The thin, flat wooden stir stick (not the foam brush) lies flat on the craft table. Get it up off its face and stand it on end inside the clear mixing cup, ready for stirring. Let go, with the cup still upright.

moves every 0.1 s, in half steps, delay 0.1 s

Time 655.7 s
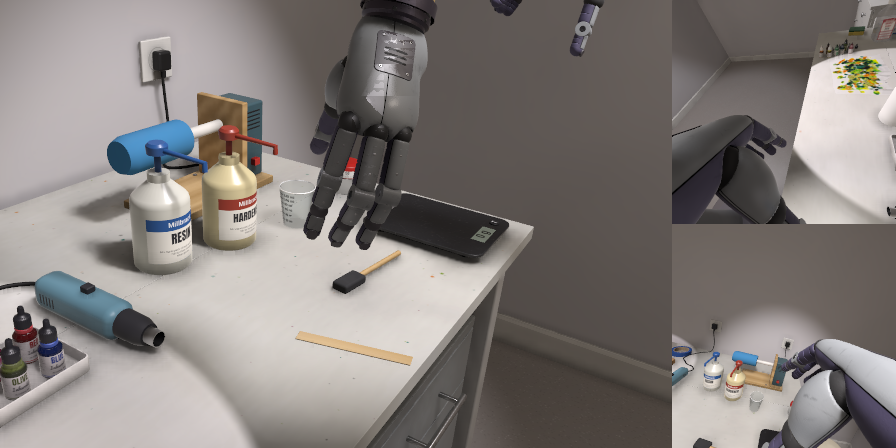C525 R567528474451587491432468565105t516488636i528615637m506616638r482616634 L499556389469592522490473596106t517512636i528385637m505384638r482384634

hold
Lm500501500
Lm500519500r501510502
Lm500542495r504541499
Lm500564476r506569479
Li500501500m500558461r505568459
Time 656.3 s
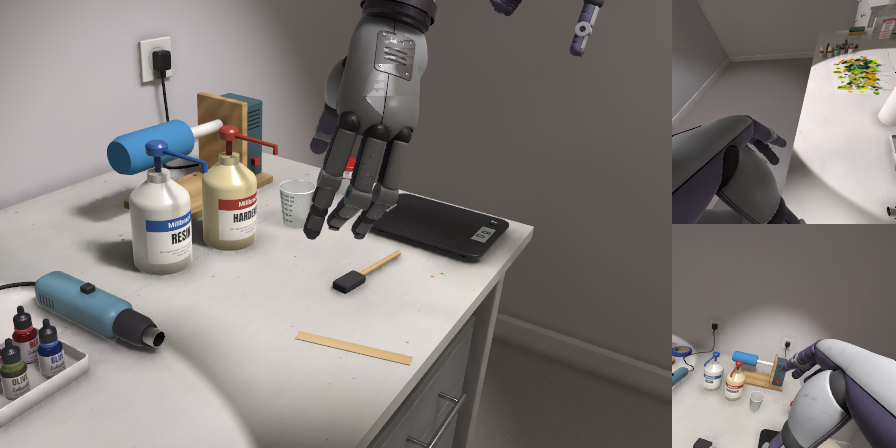C525 R567528474451587491432468565105t516488636i528615637m506616638r482616634 L499556389469592522490473596095t517512636i528385637m506416636r485412635

Lr503540464
hold
Lm500503495r500505490
Li500501500r500503491
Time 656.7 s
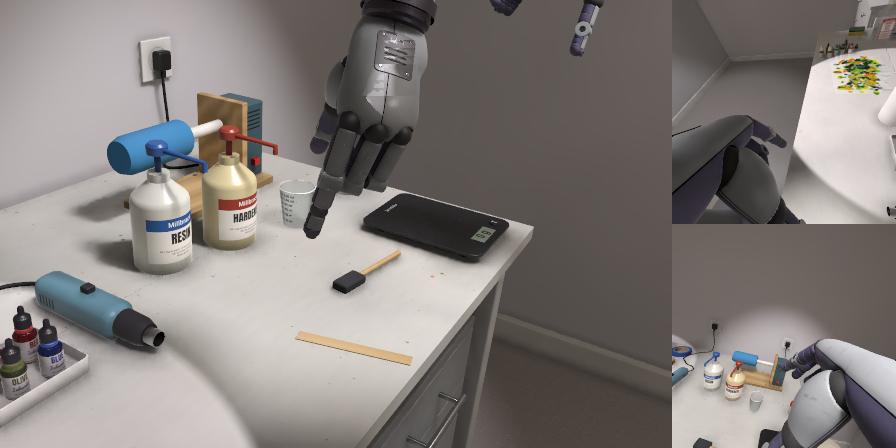C525 R567528474451587491432468565105t516488636i528615637m505616638r482616634 L499556389469592522490473596071t517512636i528386637m506463599r489466596

R505498511500502500500 L509512505498502501500t500494501i499509501
R514498524500506500500 L524528513495506503500t500489501i499514501
R528496544499510503500 L540550523492510506500t500487501i499514501
R540496560499516503500 L554572529490514507500t500488500i499512498
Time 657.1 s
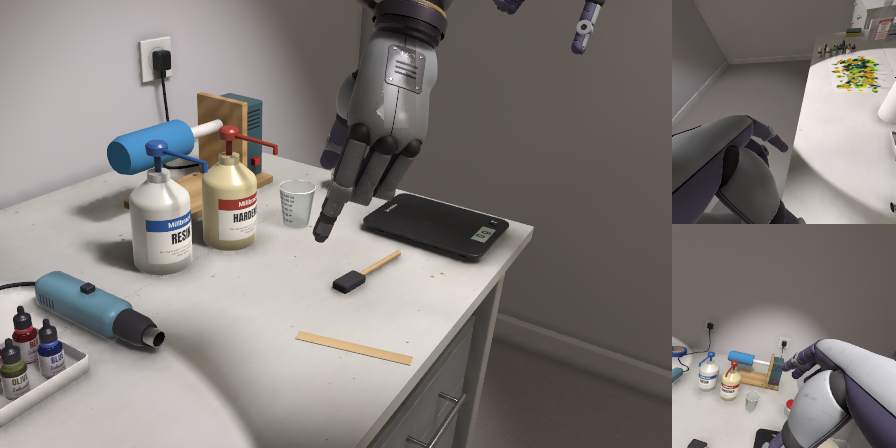C525 R569528477450586492434468567105t516488636i528615637m505616638r482616634 L502560391468592521493476597057t517504637i527397638m505463599r489469588

R545496565498518501500 L563586534487516506500t500490498i499511490
R541498556498516501500 L563588534487516506500t500490493i499511482
R533498544499512503500 L559590534490516507500t500489484i499512479
R525498532500510500500 L558592532490514507500t500488481i499511485
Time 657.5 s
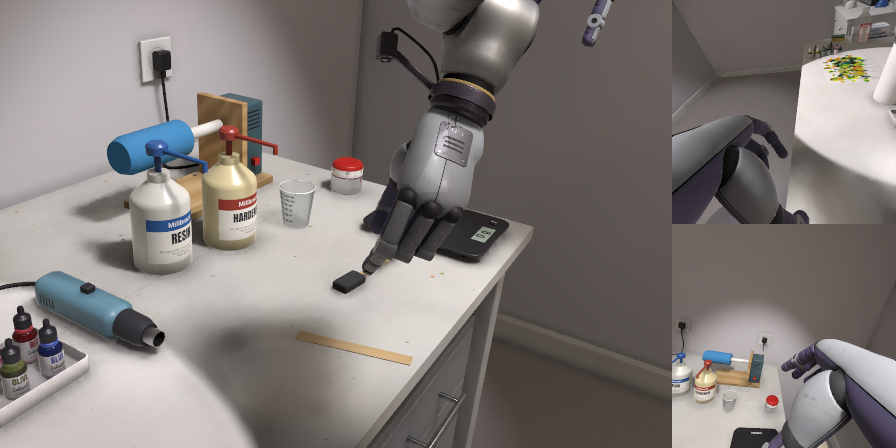C525 R578527491448586497443468575105t516488636i528615637m506616638r482616634 L515579398465592517506485599035t517489633i526413625m505463599r489469588

R513500518 L554592529489514505500t500489486i499510493
R505500506500502500500 L552594526487516506500t500490491i500502498
L547592524487514506500t500495497i500503500
R500500500 L536582520491512504500t500496498i500502500
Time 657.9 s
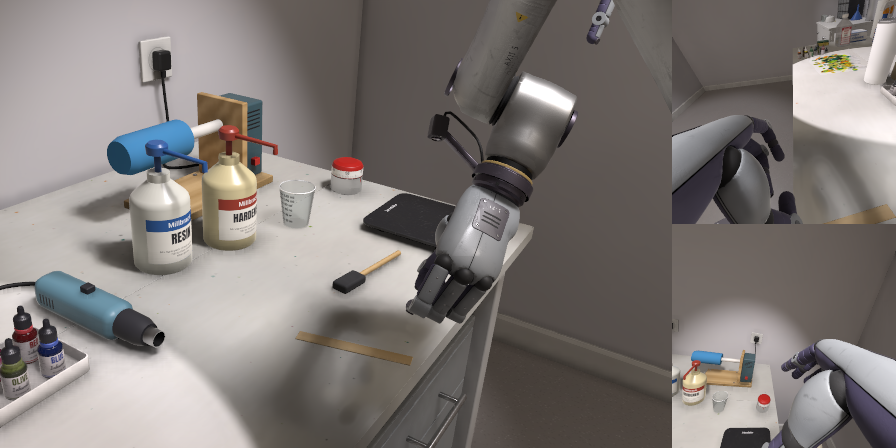C525 R580527494448585499445468577105t516488636i528615637m505616638r482616634 L527600404461591513518494598016t517475615i526423614m505463599r489469588

L528566516493510504500t500499500i500503499m500501499r500501499
L520550510495508503500t500496499i499505498m500502496r500502496
L512528505496504502500t500500499i500501500m500501500r500501500
Lt500498499i500503499m500501498r500500499
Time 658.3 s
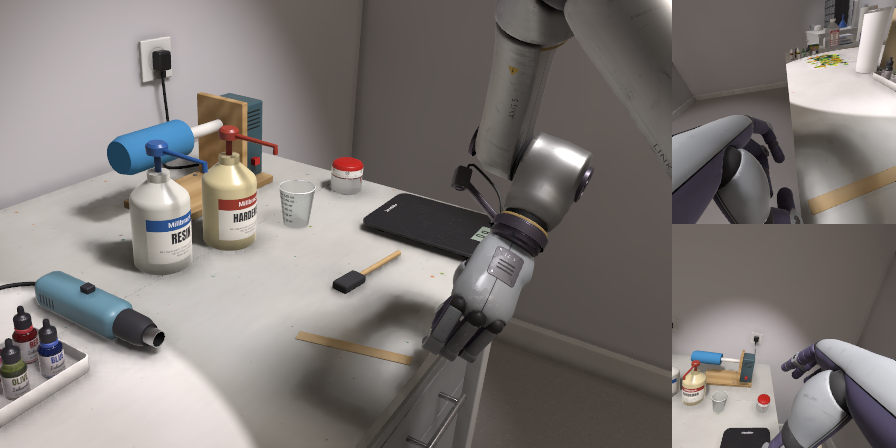C525 R580527494448586499445468577105t516488636i528615637m506616638r482616634 L532613407459591510525500597010t517472614i525427613m505464597r489470586

Lt500501500i500498501m500499502r500499502
hold
L500500500t500501500
L492506506
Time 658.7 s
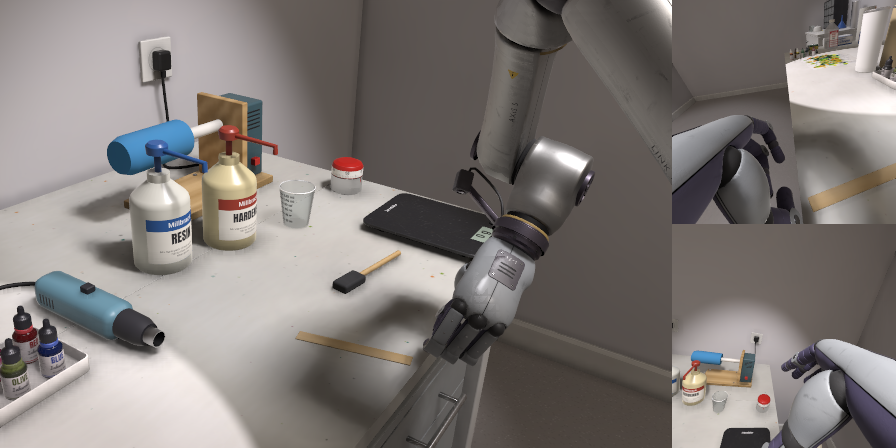C525 R580527494448585499445468577105t516488636i528615637m505616638r482616634 L532613407459591510525500597011t517472613i525426614m505464598r489469588

L481512516
L473520522
L470528526
L472534525
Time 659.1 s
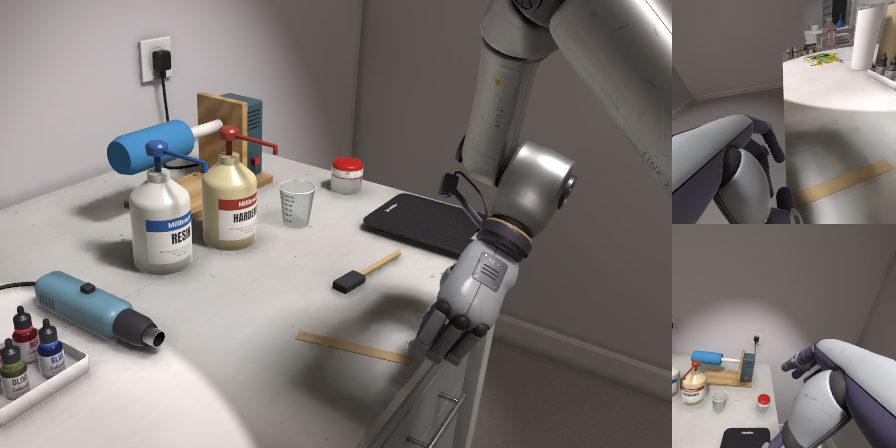C525 R580527494448585499445468577105t516488636i528615637m505616638r482616634 L528617411459591510525500597011t517472613i525426614m505464599r489469588

L479536517
L489534510
L495530504
L498526501
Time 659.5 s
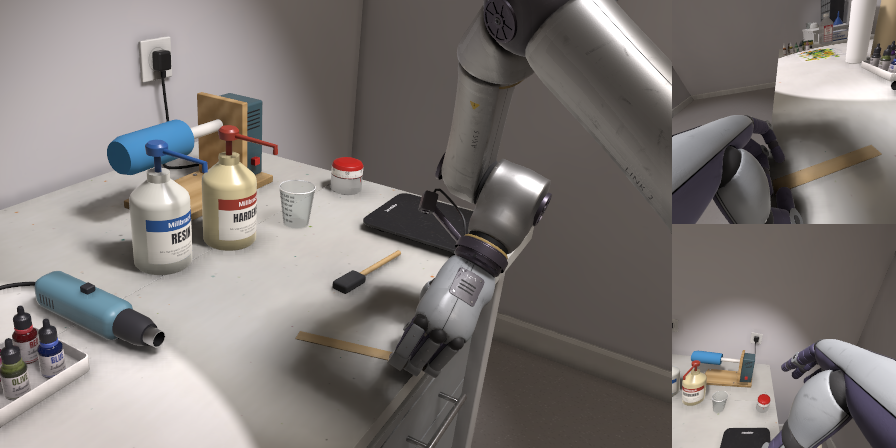C525 R580527494448585499445468577105t516488636i528615637m505616638r482616634 L524624414459591510525500597011t517472613i525426614m505464599r489469588

L500522500
L499524498t499497500i500503500
Lt498496501i499505500
Lt498496501
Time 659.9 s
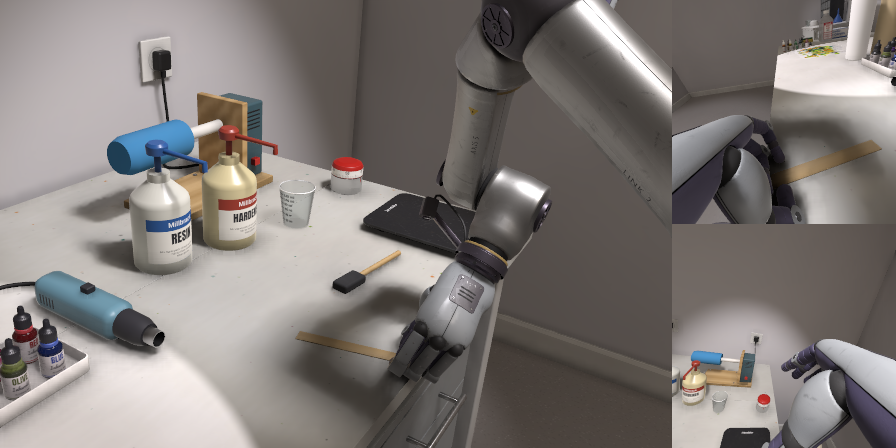C525 R580527494448585499446468577105t516488636i528615637m506616638r482616634 L524626415459590512525499597009t519471612i525427614m505464599r489469588

Lt498496501i500505500
Lt498496501i500504500
L498520496i500504501
Lt498500502i500504501
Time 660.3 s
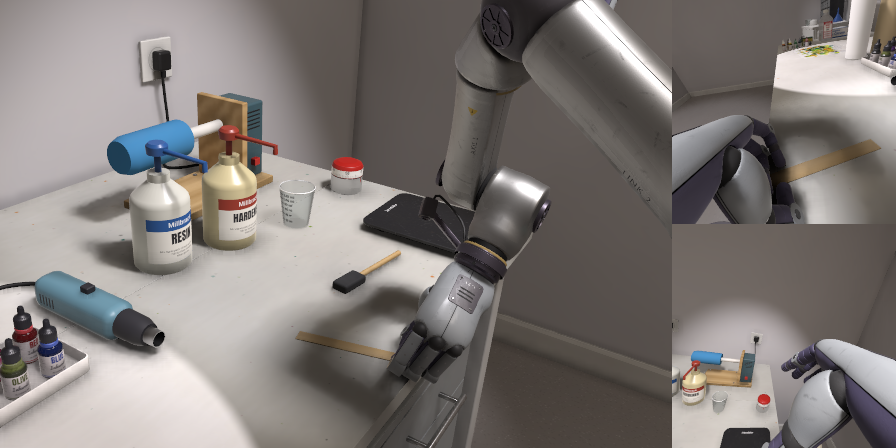C525 R580527494448585499445468577105t516488636i528615637m506616638r482616634 L524626415459590512525499597004t519469611i525433613m505464599r489469588

Lt498502502i500504501
Li500504501
Li500503501
Li500504501
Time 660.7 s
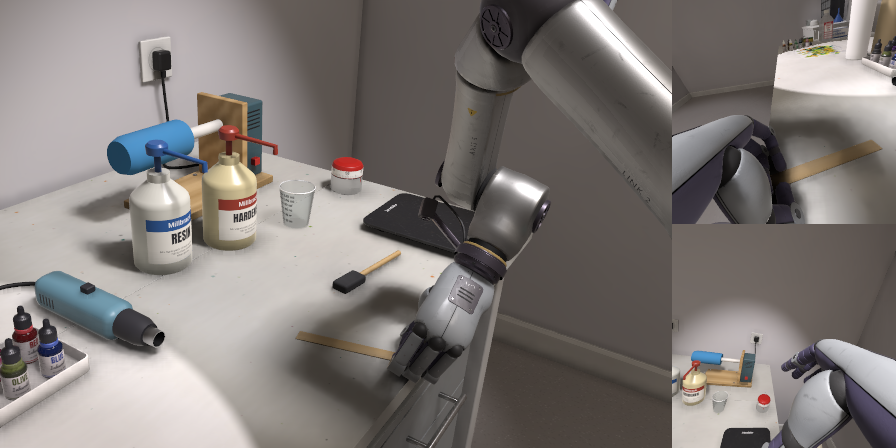C525 R580527494448585499445468577105t516488636i528615637m505616638r482616634 L524626415459591511525499597001t519469610i524439613m506464599r489469588

Li500499501
L499520498t498497501i500502499m500501498r500501498
Lt499493500i500505497m500502495r500502495
Lt499491499i499508495m500502495
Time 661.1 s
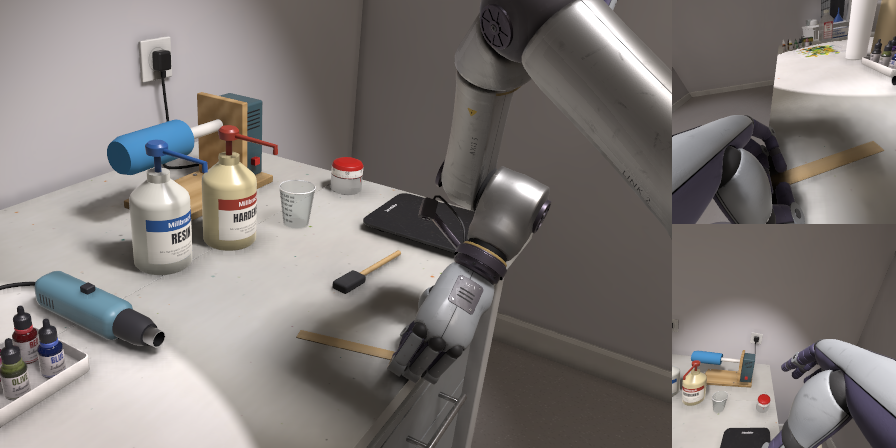C525 R580527494448585499445468577105t516488636i528615637m505616638r482616634 L524626415459591512525499597000t519468610i524439613m506464598r489470587

Lm500502495r500501495
Lm500502495r500501495
Lm500502495r500501495
Lm500502495r500501495
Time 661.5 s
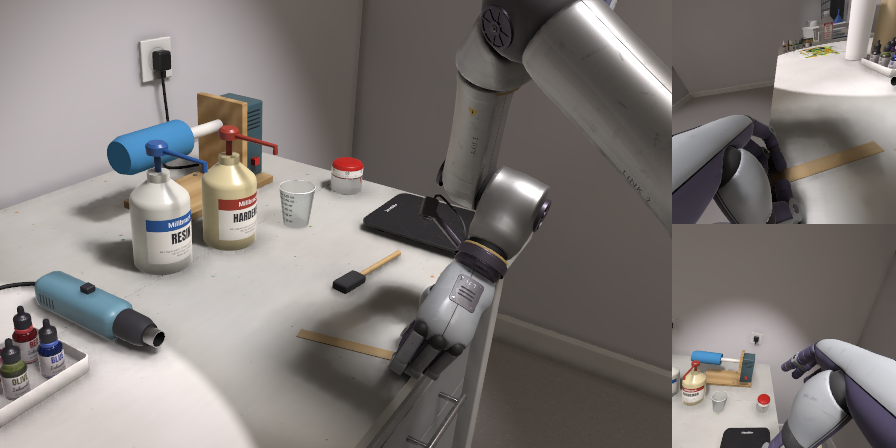C525 R580527494448585499446468577105t516488636i528615637m505616638r482616634 L524626415459590511525499597000t520465611i524437614m505467591r489472580

L497516495m500501495r500501495
L497502495m500501495r500501495
L497486495m500501495r500500495
L498478496m500501495
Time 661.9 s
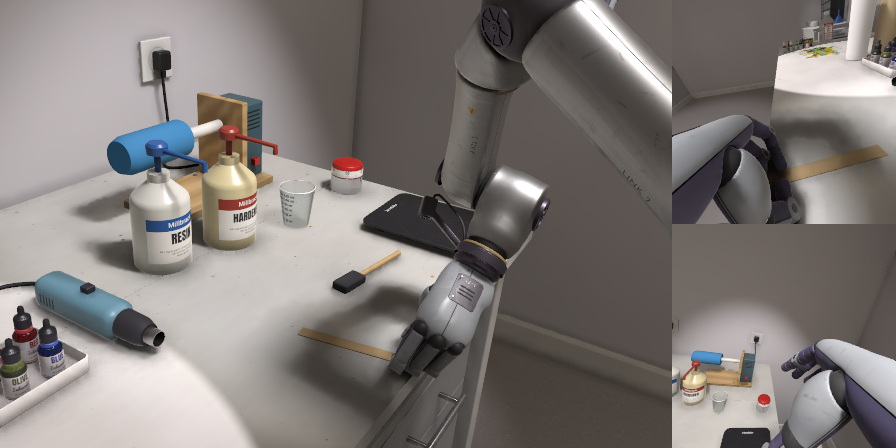C525 R580527494448585499445468577105t516488636i528615637m506616638r482616634 L524625415459591510525500597000t518464612i524436615m506468584r489473574

L500472500t500499498i500509494m500500496r500499497
L497464504t500502499i500506495m500500497
L496456506498504501500m500499497
L495452512488516503500m500499498
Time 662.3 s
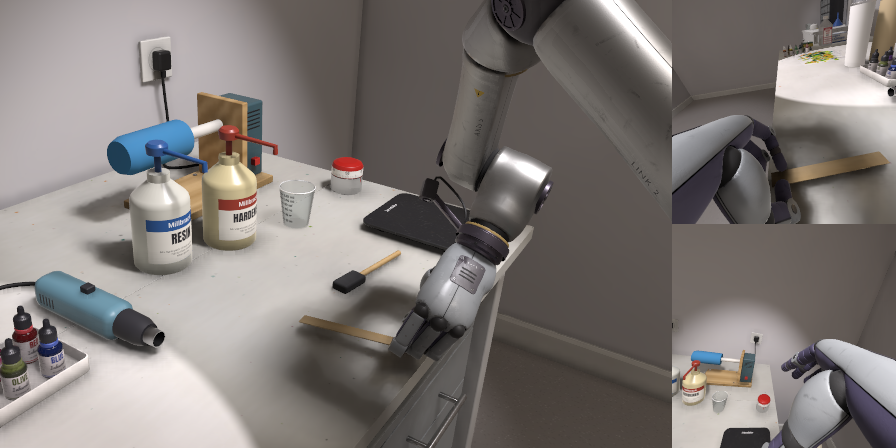C525 R580527494448585499445468577105t516488636i528615637m505616638r482616634 L524618415459591510525500597000t518465612i524437614m506469580r489472570

L493452517478528504500t500497499i500506497
L488446526471536505500t500496499
L483444533469538504500i500506498
L480442541467540505500t500497498i499508496
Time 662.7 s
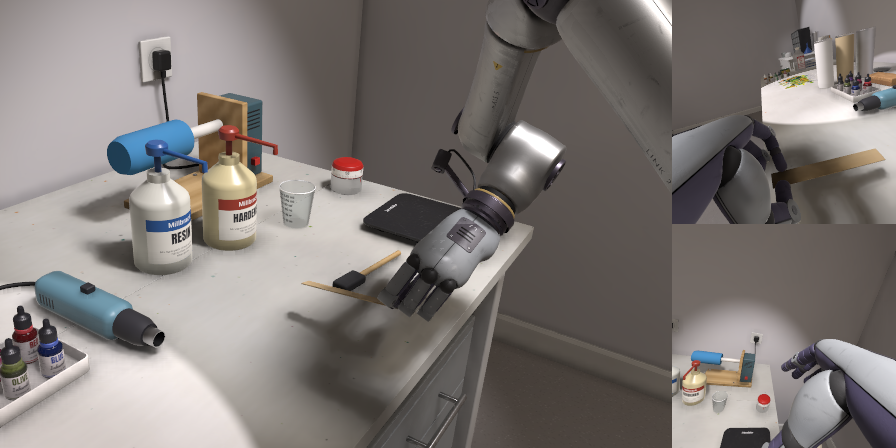C525 R580527494448586499445468577105t516488636i528615637m506616638r482616634 L522607419459591504546517587000t518465613i524437615m506468578r489472570

L477444549468542507500t500496497i499509494
L475446554470542506500t500495497i499510493
L472446561470540506500t500494496i499511492
L471448563470540506500t501494496i499513491
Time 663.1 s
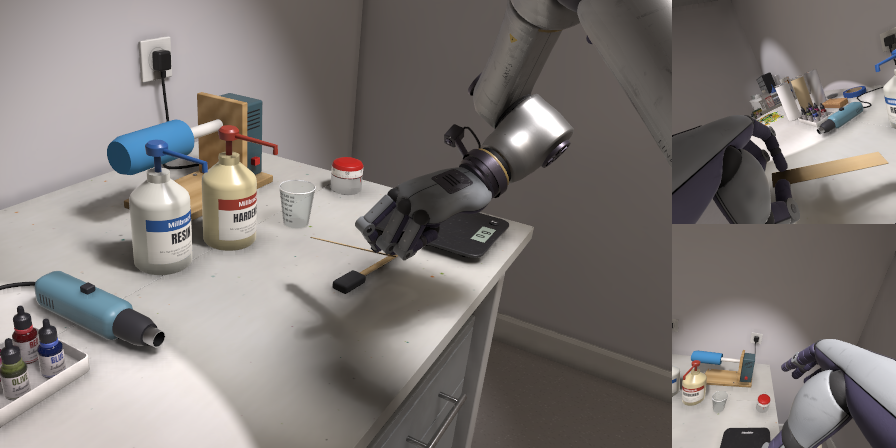C525 R580527494448586499445468577105t516488636i528615637m505616638r482616634 L516594430456589495568538563000t518464613i524437616m505468578r489472570

L469450569468542507500t501493495i499513490
L466454572470542506500
L466456577470540506500
L465458579470540506500
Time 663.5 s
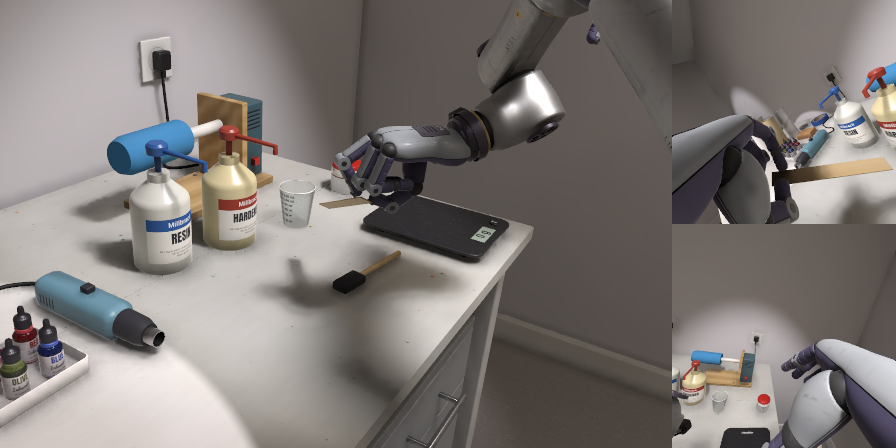C525 R580527494448586499445468577105t516488636i528615637m506616638r482616634 L509583444450586488581552529000t518463613i524437617m505468578r489472570

L464462582470542506500
L463466580470542506500t502495497i499514489
L462468583470542506500t500495498i499509496
L462470585469542504500t500495499
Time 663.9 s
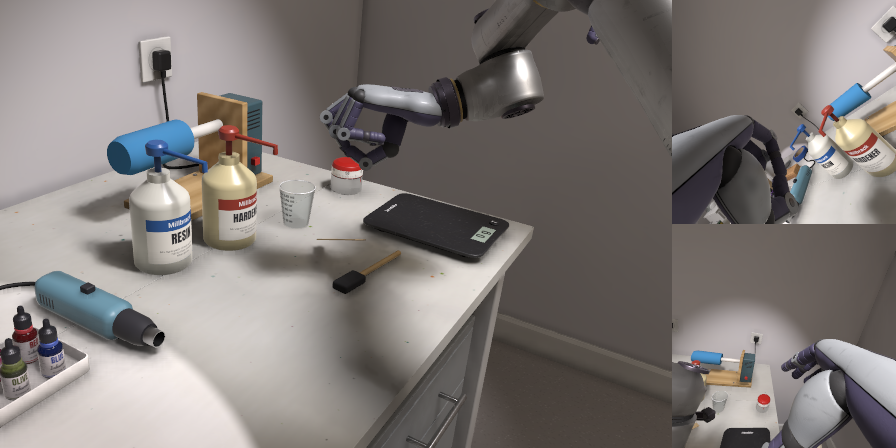C525 R580527494448586499446468577105t516488636i528615637m505616638r482616634 L500574462442580484582557490000t518459609i523447609m505468578r489472570

L463474585469542504500t499497503i500498505m500496520r500497518
L463478585471542505500t499496502
L472488565478534504500t499496501i500498502m500496516
L485496529t500497499i500501499r500499504
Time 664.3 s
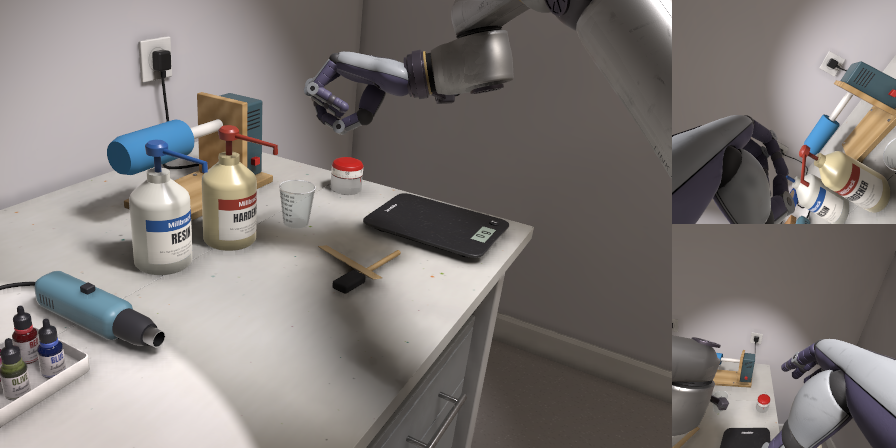C525 R580527494448586499446468577105t516488636i528615637m506616638r482616634 L492568480435574484572553455000t517457613i523445614m505465596r489470586

Lt501498498i500504497m500501497r500501496
Lt501500498i500503498m500502495
Lm500502495r500501495
L503502496502498499500t500500499i500500499r500501497
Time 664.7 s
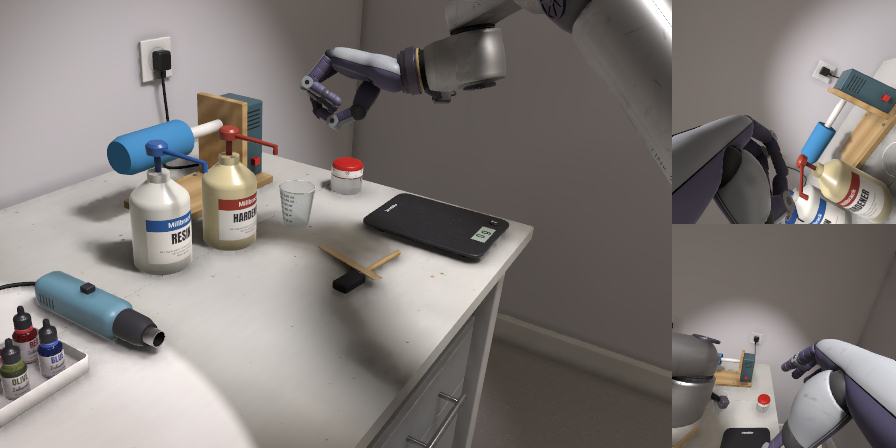C525 R580527494448585499445468577105t516488636i528615637m506616638r482616634 L491568482434574485570552450000t517457613i523446614m506466594r489470584

L510510488507492496500t500504501i500493500m500500501r500500501
L519520480515484490500t500509500i502484501m500498505r500499504
L527532469523476487500t500512500i502482501m500497506r500499506
L532540460528470484500t500509501i501487500m500498504r500499504
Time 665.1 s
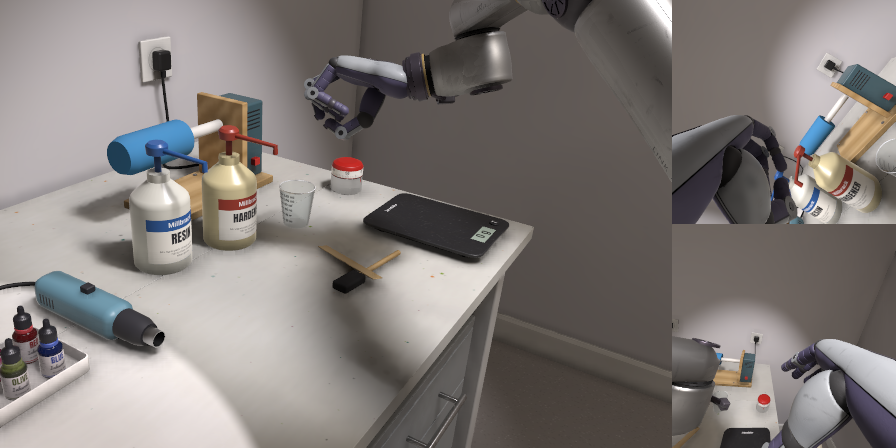C525 R580527494448585499445468577105t516488636i528615637m505616638r482616634 L494571479439578486576552461000t517464613i524434614m505465596r489470585

L535544458530470483500t500507502
L537548457530468483500t500504501
L537550457529468482500
L537550457529468482500
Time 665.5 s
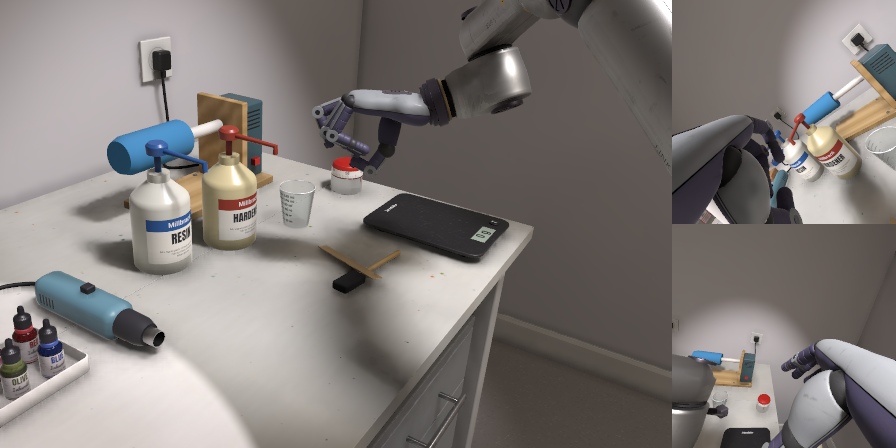C525 R580527494448585499445468577105t516488636i528615637m506616638r482616634 L503582470451587492587548492011t517472614i525425614m506464598r489469588

L536550456527468482500t500500499
L535554458527470482500
L533554462530470483500
L532554465530468483500
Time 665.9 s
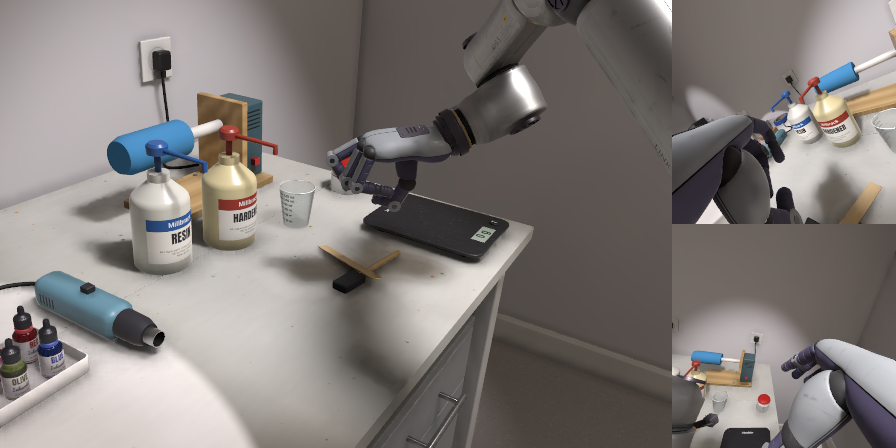C525 R580527494448585499445468577105t516488636i528615637m506616638r482616634 L511593461464593502591535522011t517472613i525425614m506464598r489469588

L530554465529468482500
L529554468527470482500
L524546473526474485500
L519538480521478488500
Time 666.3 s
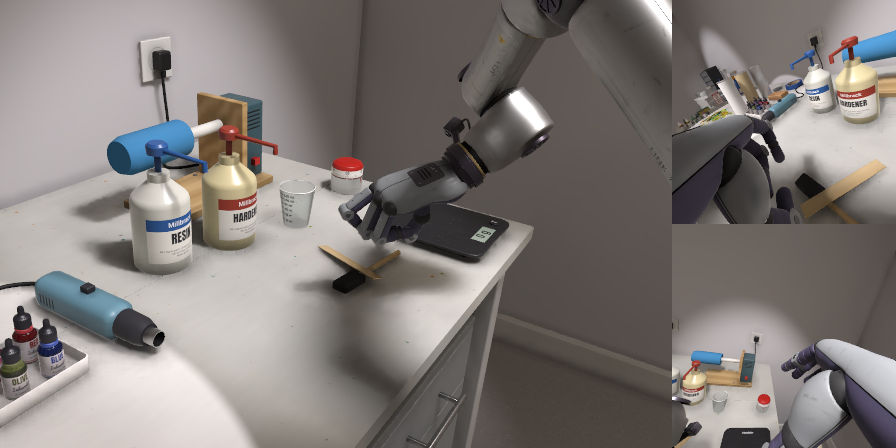C525 R580527494448585499445468577105t516488636i528615637m506616638r482616634 L518605454473595516586517548011t517472613i525425614m506464598r489469588

L511528486515484490500
L507518492510490493500
hold
hold
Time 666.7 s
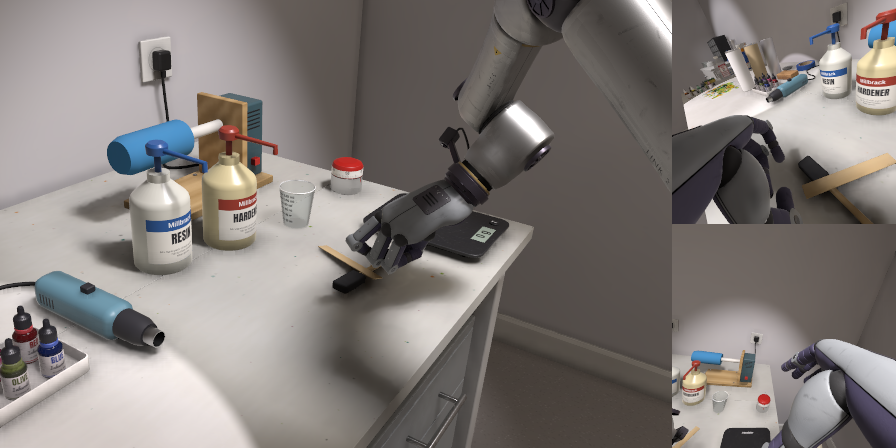C525 R580527494448585499445468577105t516488636i528615637m506616638r482616634 L521611452476594524581506558011t517472613i525425614m506464598r489469588

L500500500
hold
L496506506
L487518520
L480530528
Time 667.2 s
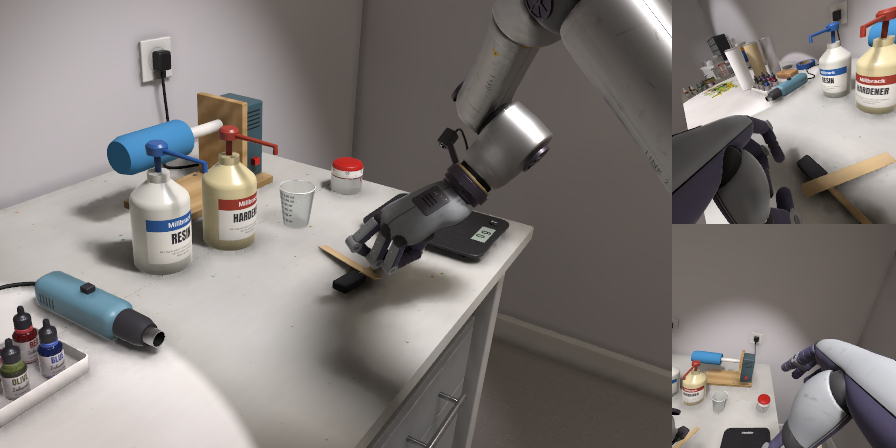C525 R580527494448585499445468577105t516488636i528615637m505616638r482616634 L520612453477594523581506558011t517472613i525425614m506464598r489469588

L482542527
L487544520
L495536509
L499522503
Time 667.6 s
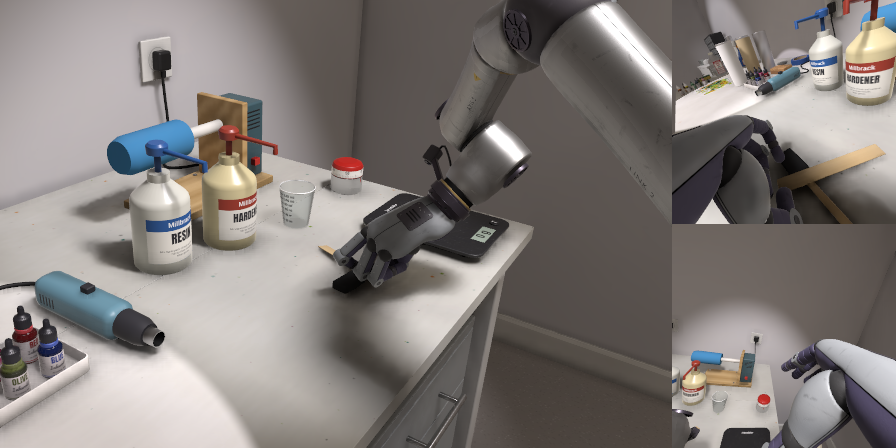C525 R580527494448585499445468577105t516488636i528615637m505616638r482616634 L517620458477594523581506558011t517472613i525425614m505464598r489469588

L500512500
L500506500
hold
Lt500499500i500501500
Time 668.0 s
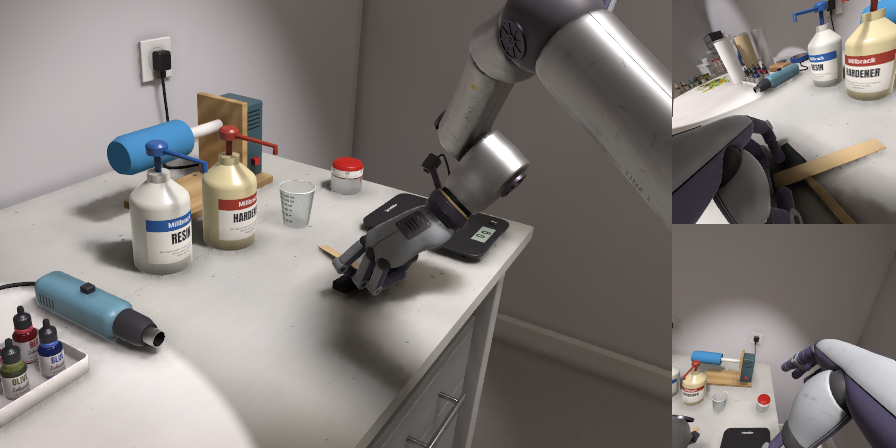C525 R580527494448585499445468577105t516488636i528615637m505616638r482616634 L517623458477594523581506558011t517472613i525425614m506464598r489469588

Lt500495500i499505500
hold
Lt500496500i499505500
Lt500498500i499505501
Lt500498500
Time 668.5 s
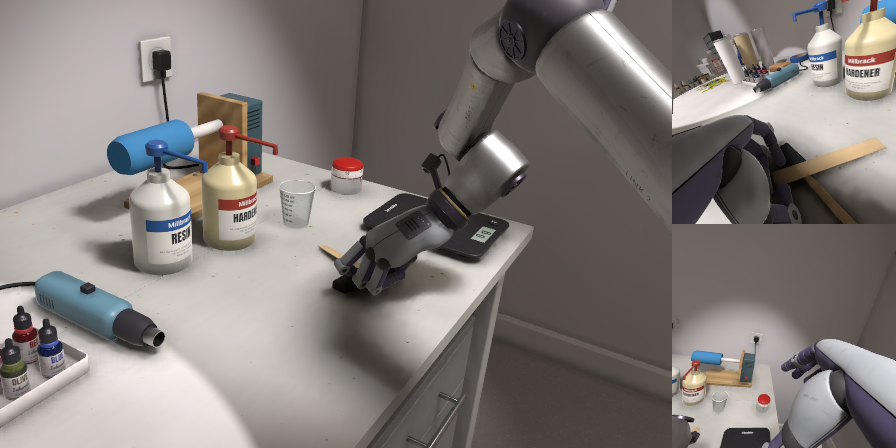C525 R580527494448585499445468577105t516488636i528615637m506616638r482616634 L517623458477594523581506558003t517467613i525431614m506464598r489469588

Lt500498500i499505500
Lt500497500i499505500
Lt500500499i500501499
Lt501496497i500504496m500501497r500501497
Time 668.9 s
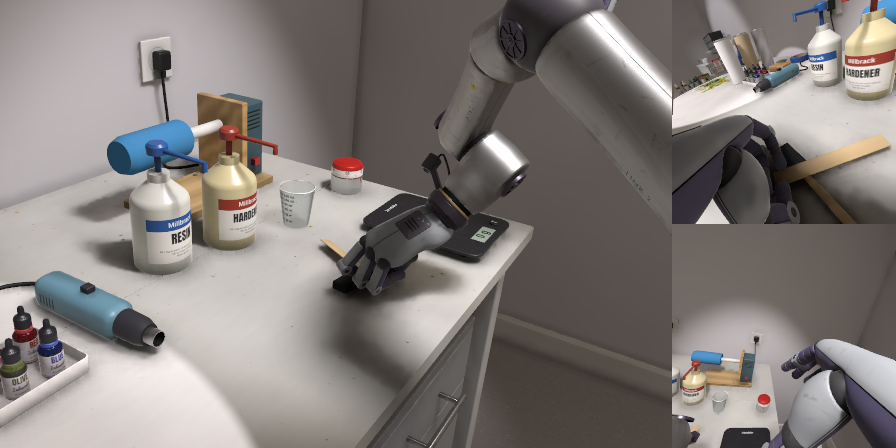C525 R580527494448585499445468577105t516488636i528615637m506616638r482616634 L517623458477594523581506558000t517466614i524436615m506464598r489469588

Lt501491495i499508494m500502495r500502495
Lt501489495i499510493m500502495
Lm500502495r500501495
Lt501489495i499512493m500502495r500501495
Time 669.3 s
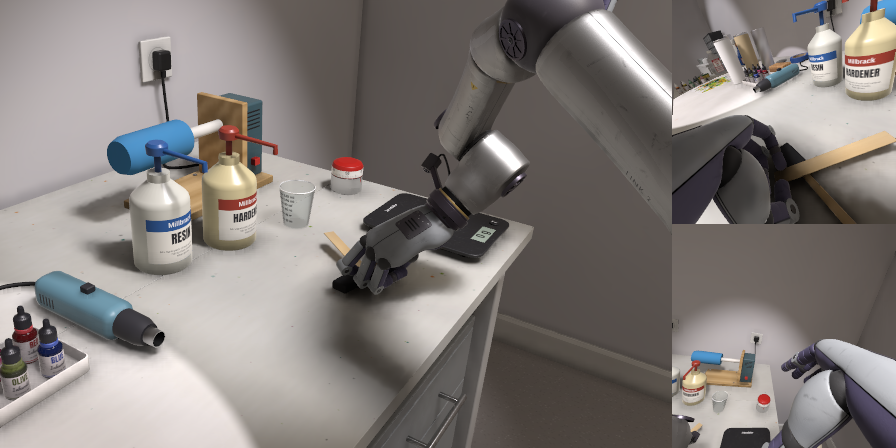C525 R580527494448585499445468577105t516488636i528615637m506616638r482616634 L517623458477594523581506558000t517464612i524436614m506466593r489471584

Lm500502495r500501495
Lm500502495r500501495
Lm500501495r500501495
Lm500501495r500501495
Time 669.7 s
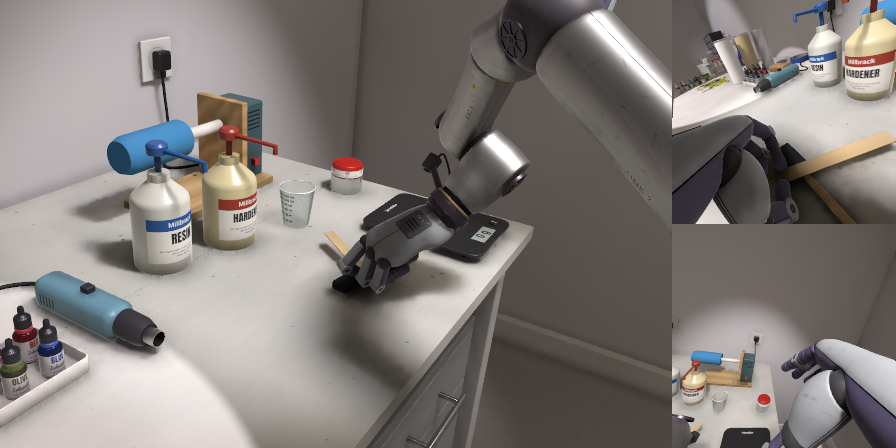C525 R580527494448585499445468577105t516488636i528615637m506616638r482616634 L517622458476594523581506558000t517463613i524436615m506468587r489472577

L500500500i499512491m500501495r500500495
L500494500
L500488500m500500497r500499497
L500480500
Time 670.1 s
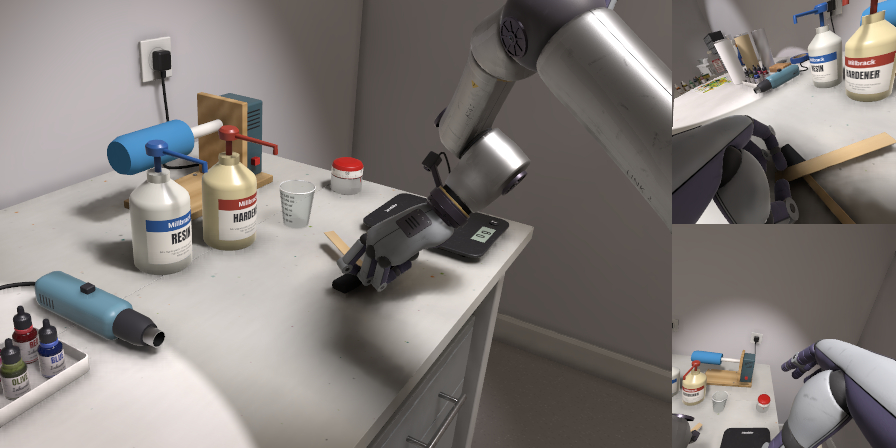C525 R580527494448585499445468577105t516488636i528615637m505616638r482616634 L517621458477594523581506558000t517463613i524436615m506469582r489473572

L498468501i499513491m500499498
L497456504498502501500
L496450506489510505500
L494446510479520512500
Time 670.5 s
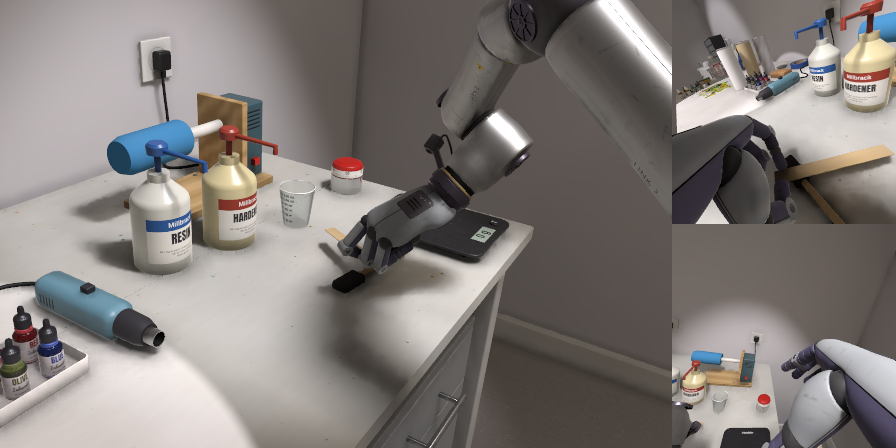C525 R580527494448585499445468577105t516488636i528615637m506616638r482616634 L516614459476595522582507557000t517463613i524436615m505468579r489472570

L490440516473526518500
L486434522468530520500
L482434527466532521500
L477436531466532521500
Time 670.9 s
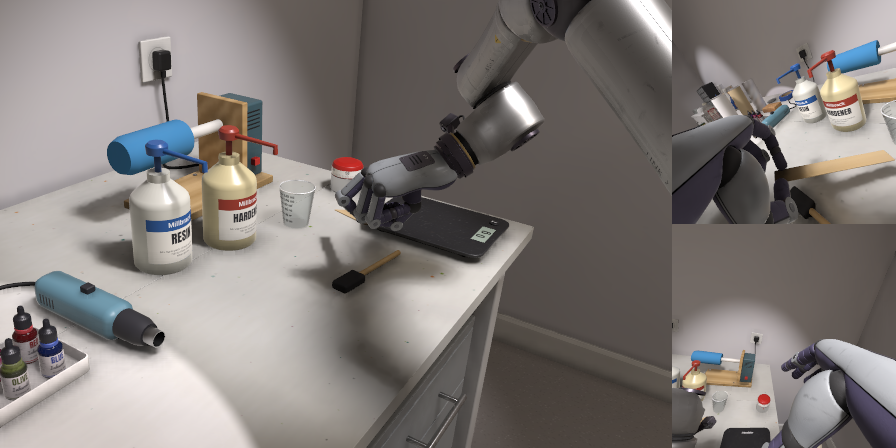C525 R580527494448585499445468577105t516488636i528615637m505616638r482616634 L513600462467594507589528535000t517462612i524436616m505468579r489472570

L476438534468532520500
L475438539468534520500
L474442542468534520500
L471446545466534521500
